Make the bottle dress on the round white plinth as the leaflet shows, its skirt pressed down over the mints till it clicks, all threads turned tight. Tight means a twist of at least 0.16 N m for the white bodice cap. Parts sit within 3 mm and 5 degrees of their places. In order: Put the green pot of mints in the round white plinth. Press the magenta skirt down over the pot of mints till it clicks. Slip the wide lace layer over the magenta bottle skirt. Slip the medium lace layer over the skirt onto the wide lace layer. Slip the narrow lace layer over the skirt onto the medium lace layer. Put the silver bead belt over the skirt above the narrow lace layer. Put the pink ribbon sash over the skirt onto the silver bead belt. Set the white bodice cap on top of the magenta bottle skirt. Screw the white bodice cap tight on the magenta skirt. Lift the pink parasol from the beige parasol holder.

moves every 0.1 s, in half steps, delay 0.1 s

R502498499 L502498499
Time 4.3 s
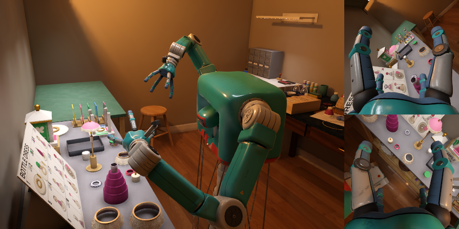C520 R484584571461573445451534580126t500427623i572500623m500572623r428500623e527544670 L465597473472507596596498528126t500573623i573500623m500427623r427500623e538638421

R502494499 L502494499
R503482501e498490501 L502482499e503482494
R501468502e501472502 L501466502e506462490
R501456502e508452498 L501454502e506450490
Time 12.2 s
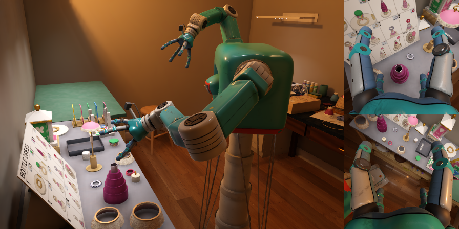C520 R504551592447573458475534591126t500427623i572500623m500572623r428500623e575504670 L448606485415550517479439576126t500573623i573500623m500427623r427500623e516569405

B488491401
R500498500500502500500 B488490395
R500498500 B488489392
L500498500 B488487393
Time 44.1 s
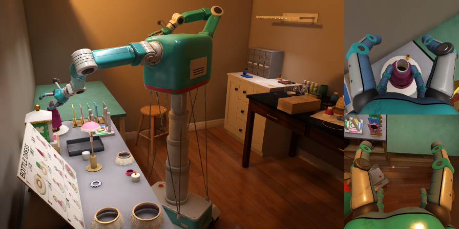C520 R474551751433573488522534592126t500427623i572500623m500572623r428500623e576504784 L328621631416549521483438577076t500556623i556500623m500467624r465500625e402553566

L492516502
L498520501
L500520500
L499518498
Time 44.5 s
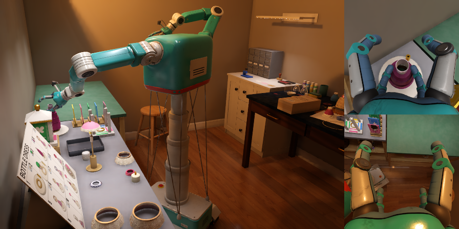C520 R474551751433573488521534592126t500427623i572500623m500572623r428500623e576504784 L327625632416549521483438577076t500556623i556500623m500466625r464500625e401557569

L499514498
L499512498
L499516498
L502522499499500498500
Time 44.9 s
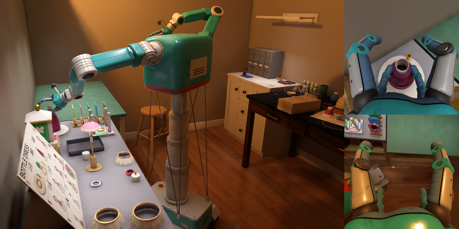C520 R474551751433573488521534592126t500427623i572500623m500572623r428500623e576504784 L326628631415549520483438577077t500556623i556500623m500466625r464500625e401560569

L506528499
L508536498r504500500
L509544500m500505499
L512550501
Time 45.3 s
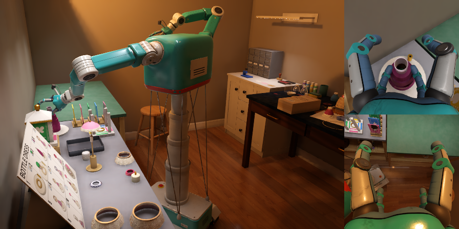C520 R475551751433573488521534592126t500427623i572500623m500572623r428500623e576504784 L325629631414547520484438577077t500556623i556500623m500465624r465500624e401561570

L512554501501500493500
L512556501
hold
hold
L510540502
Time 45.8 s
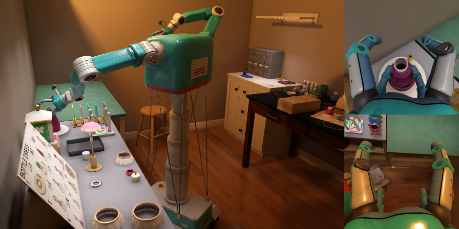C520 R475551751433573488521534592126t500427623i572500623m500572623r428500623e576504784 L325629631413546520485438577078t500556623i556500623m500465624r465500624e401562570

L507524501
L505508502
L505494502m500504500
L504486503r503500500
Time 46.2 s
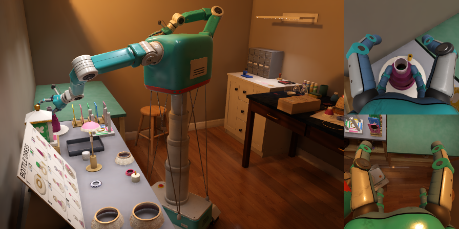C520 R474551751433573488521534592126t500427623i572500623m500572623r428500623e576504784 L325629631415548520483439577078t500556623i556500623m500464624r465500625e401561570

L504482503
hold
hold
hold
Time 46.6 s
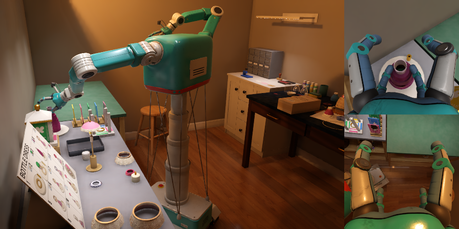C520 R474551751433573488521534592126t500427623i572500623m500572623r428500623e576504784 L326626632416550520482438577076t500556623i556500623m500466624r467500625e401558569

hold
hold
hold
Lt500508500i509500500m500489502r489500502
Lt500526495i526500495m500463500r463500499
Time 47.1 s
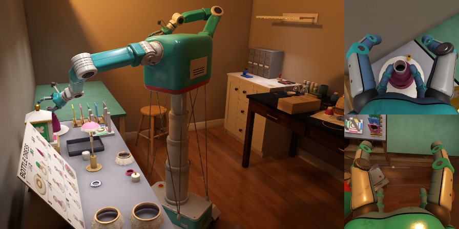C520 R474551751433573488521534592126t500427623i572500623m500572623r428500623e576504784 L326626632416550520482438577074t500556623i556500623m500468624r467500625e401558569

Lt500538485i540500484m500441486r444500487
Lt500537478i539500477m500443476r441500473
Lt500524481i526500480m500459474r459500474
Lt500512488
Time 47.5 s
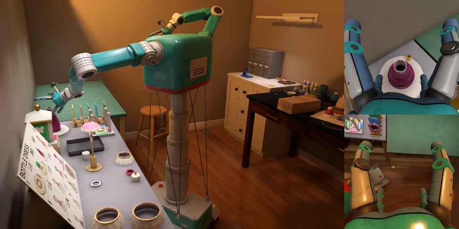C520 R474551751433573488522534592126t500427623i572500623m500572623r428500623e576504784 L326626631416550520482438577126t500597607i598500607m500409612r407500611e401558569

hold
hold
L506478495500498500500t500499501i496500504m500505505r504500504
L514462488500494500500t500490508i487500510m500512510r512500510
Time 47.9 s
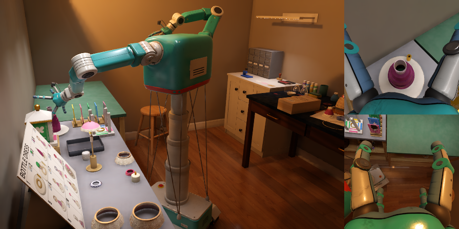C520 R474551751433573488522534592126t500427623i572500623m500572623r428500623e576504784 L326626631416550520482438577126t500603601i604500600m500396600r396500601e401558569

L531458473501486502500i489500509m500510508r510500508
L550464454501478502500i490500507m500509506r509500506
L569470433502472504500t500503496
L582472419501470506500t500502496i495500503m500505503r505500503
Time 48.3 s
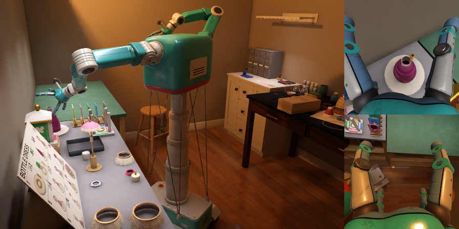C520 R474551751433573488522534592126t500427623i572500623m500572623r428500623e576504784 L332619625414549512475438574126t500590614i592500611m500408611r408500611e404552565

L589478411500470509500t500495503m500504503r504500503
L590486408498472510500t500502497m500503502r504500502
L592492408498474510500t500494504i486500508m500514508r515500508
L592494408499476512500i496500503m500505503r504500503
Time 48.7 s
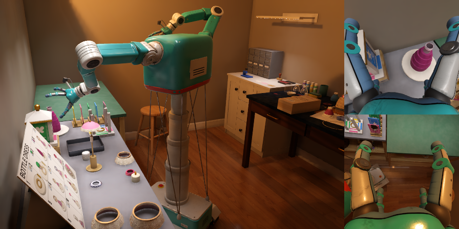C520 R474551751433573488521534592126t500427623i572500623m500572623r428500623e576504784 L350615607411544493463436568126t500591611i587500614m500413614r413500614e411544557

L589498407497478513500t500488508i487500506m500513506r512500506
L589502407497478513500t500499501i506500496m500494496r493500496
L590502404497478511500i507500496r493500496
L590502404497478511500
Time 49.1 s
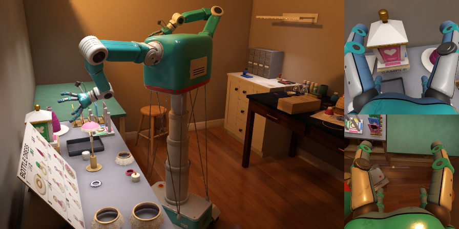C520 R474551751433573488521534592126t500427623i572500623m500572623r428500623e576504784 L370615586410536477458433561126t500583616i578500619m500422619r422500619e417539553

L588502405496480509500
L589500407497480508500
L588498405497480506500
L587496403497480504500
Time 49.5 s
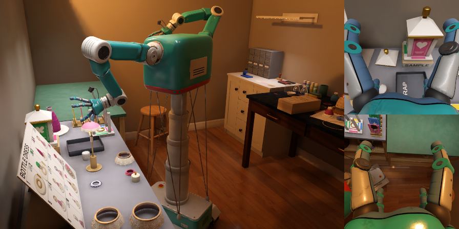C520 R474551751433573488521534592126t500427623i572500623m500572623r428500623e576504784 L391615563412529461453431555126t500587614i586500615m500414614r414500614e422538549

L587494403499480503500
L587492403498480501500
L587490403500482500500
L585488402500482500500
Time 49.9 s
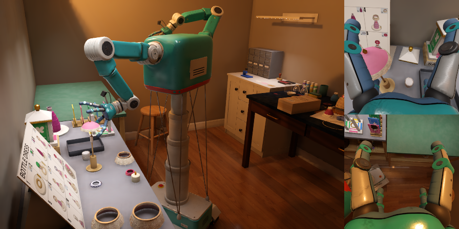C520 R474551751433573488521534592126t500427623i572500623m500572623r428500623e576504784 L408615544418527450447431550126t500587614i586500615m500414614r414500614e424537548

L585486402501482497500
L585486404503482496500
L585484404503482496500
L585484402504482495500
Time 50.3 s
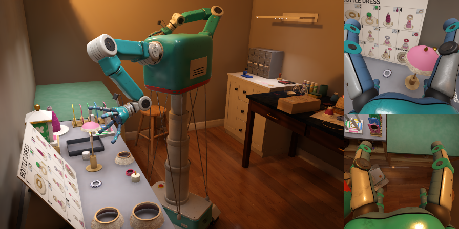C520 R474551751433573488521534592126t500427623i572500623m500572623r428500623e576504784 L426612523425529441440431542126t500587614i586500615m500414614r414500614e428536546

L586484401505482493500e513514491
L585480402505484493500
L581480404508484494500
L584480400508482494500
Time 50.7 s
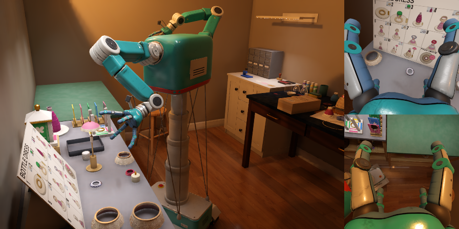C520 R474551751433573488521534592126t500427623i572500623m500572623r428500623e576504784 L445609501434534433433433532126t500587614i586500615m500414614r414500614e431538544

L584482400508482494500
L583486399507482492500
L580494398510482493500
L577502397510482493500
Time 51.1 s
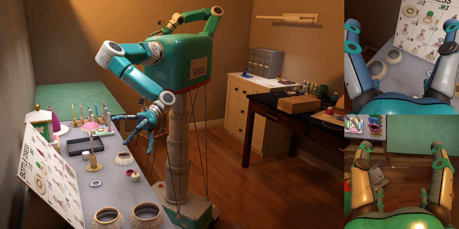C520 R474551751433573488521534592126t500427623i572500623m500572623r428500623e576504784 L463606480445542428427435519126t500587614i586500615m500414614r414500614e437543540

L571516398510482493500
L562534403508482494500
L543556417509484495500
L521574435507486496500
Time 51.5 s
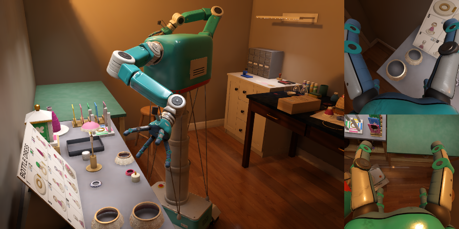C520 R474551751433573488521534592126t500427623i572500623m500572623r428500623e576504784 L479610457456549425422438505126t500587614i586500614m500414614r414500614e449552535

L497584459504490495500e530562500
L478588480
L473574496502498499500
L479550502500498500500
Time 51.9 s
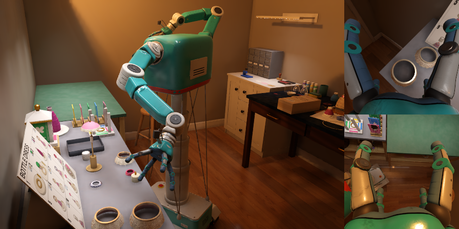C520 R474551751433573488521534592126t500427623i572500623m500572623r428500623e576504784 L480627447462553424420440497126t500587614i586500614m500414614r414500614e457565535

L488524502
hold
hold
hold
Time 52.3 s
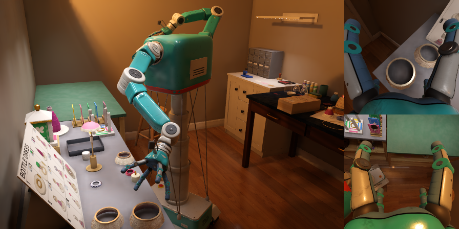C520 R474551751433573488521534592126t500427623i572500623m500572623r428500623e576504784 L477634448463553424420440496126t500587614i586500614m500414614r414500614e457568536

hold
hold
L499498503
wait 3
L496512488
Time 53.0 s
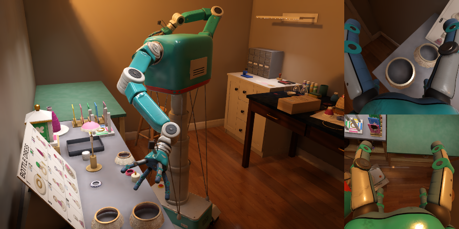C520 R474551751433573488521534592126t500427623i572500623m500572623r428500623e576504784 L477634448463553424420440496126t500587614i586500614m500414614r414500614e456568536

L493524479
L493532474
L494532476
L495532482
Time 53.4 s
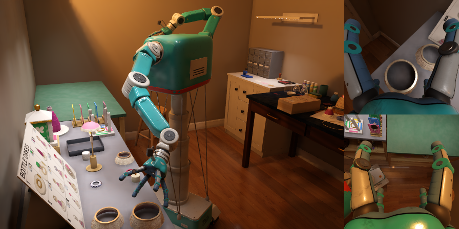C520 R474551751433573488521534592126t500427623i572500623m500572623r428500623e576504784 L476639443463553424420440496126t500587614i586500614m500414614r414500614e461572536

L496528488
L496526493
L498522496
L499514498
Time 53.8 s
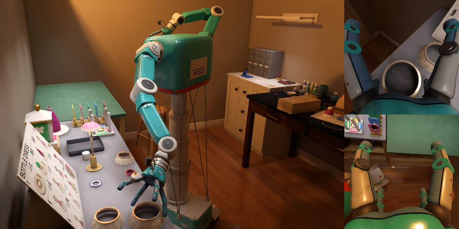C520 R474551751433573488521534592126t500427623i572500623m500572623r428500623e576504784 L475646441463553424420440496126t500587614i586500614m500414614r414500614e469579538

hold
hold
hold
Lm500503502r503500502
Lm500508504r508500504
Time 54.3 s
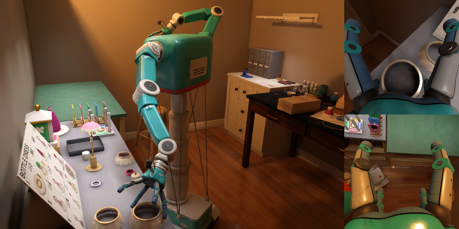C520 R474551751433573488522534592126t500427623i572500623m500572623r428500623e576504784 L475647441463553424420440496126t500587614i586500614m500414614r414500614e472581539

Lm500508504r508500504
Lm500508504r508500504
Lm500508504r508500504
Lm500508503r508500503
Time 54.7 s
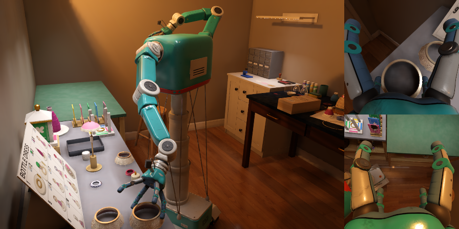C520 R474551751433573488521534592126t500427623i572500623m500572623r428500623e576504784 L475647441463553424420440496126t500587614i586500614m500422618r422500619e472581539

Lm500508503r508500503
Lm500508503r508500503
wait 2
L500494500
L500492500
L500492500
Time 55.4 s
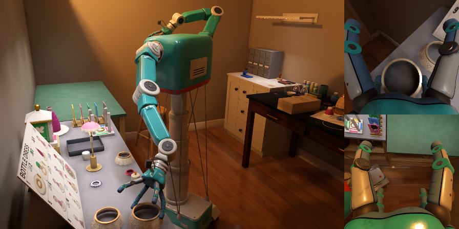C520 R474551751433573488521534592126t500427623i572500623m500572623r428500623e576504784 L475647441463553424420440496126t500587614i586500614m500424619r423500619e471581539

L501490502
L500488500
L500484500
L505472506
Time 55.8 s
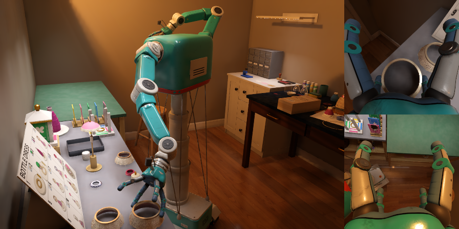C520 R474551751433573488521534592126t500427623i572500623m500572623r428500623e576504784 L475645441463553424420440496126t500587614i586500614m500424619r423500619e470579539

L510456515500502500500
L517442536500506500500
L524432560500508500500
L519430576500512500500
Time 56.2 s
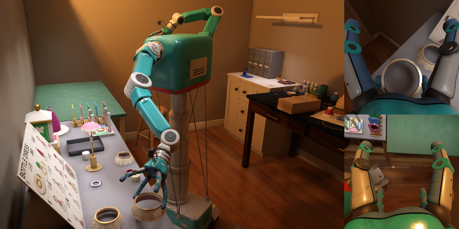C520 R474551751433573489522534592126t500427623i572500623m500572623r428500623e576504784 L477637445462553424420440498126t500587614i586500614m500424619r423500619e462571536

L510434585500518500500e453452500
L498442591500522500500
L486448595500524500500
L474456597502528499500
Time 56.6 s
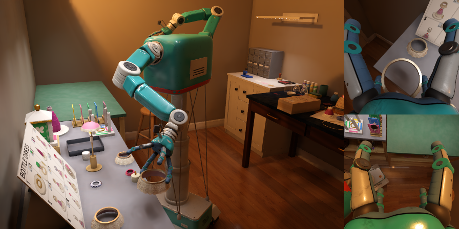C520 R474551751433573489522534592126t500427623i572500623m500572623r428500623e576504784 L479623463453553429421440507126t500587614i586500614m500424619r423500619e451560535

L466464599503530501500
L456472597501530502500
L450478595500530500500
L447482593500532500500
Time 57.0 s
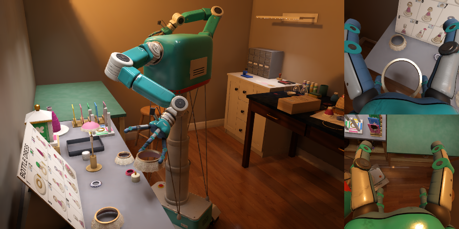C520 R474551751433573489522534592126t500427623i572500623m500572623r428500623e576504784 L472616484440553440424440523126t500587614i586500614m500424619r423500619e444552537

L444486592502534499500
L439492590503534501500
L436494589501532502500
L435496588500532500500
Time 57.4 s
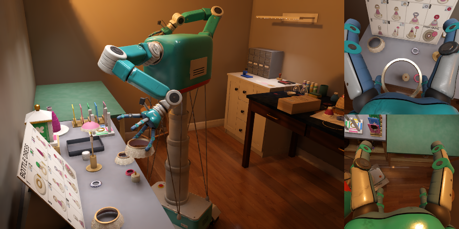C520 R474551751433573489522534592126t500427623i572500623m500572623r428500623e576504784 L459612504428553455431440540126t500587614i586500614m500424619r423500619e437546540

L434498586500532500500
L431500585502534499500
L430502583502532499500
L430502581500532500500
